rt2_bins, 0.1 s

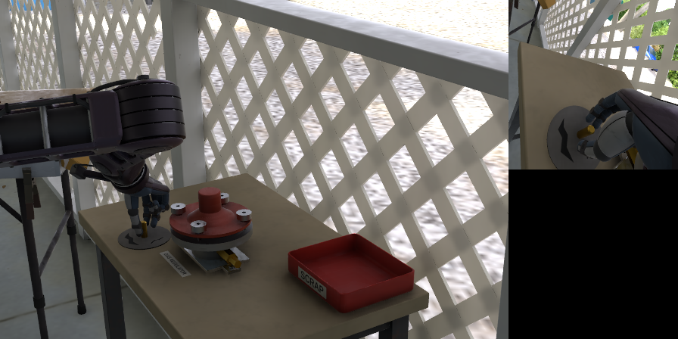R 474 -117 26, 0 0 -100, 93 37 0, 26, tips 12 20 105, 20 59 105, 5 58 105, -8 34 55, -18 32 50. Base. Camera -300 -1114 613, 68 64 -36, 67 -74 -3

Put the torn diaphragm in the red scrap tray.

0 128 129 128 128 128 128 174 128 128 128 128 128 128 128 128 128 128 128 128 128 128 128 128 128 128
